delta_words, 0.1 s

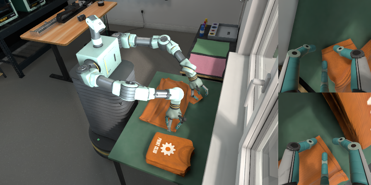R 113 1061 797, -13 96 -26, -99 -14 -2, 48, tips 0 -32 147, 28 16 147, -28 16 147. L 349 1059 1063, 38 91 -18, -78 21 -58, 54, tips 0 35 146, 30 -17 147, -30 -18 147. Base. Camera 1094, -6 68 73, 100 9 0

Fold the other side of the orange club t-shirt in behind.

R left 2 down 9 near 1 open 1t500500500i500501500m499501500 L right 1 down 9 away 1 tipaway 0 open 1t500500500i500500500m500500500 B500500500
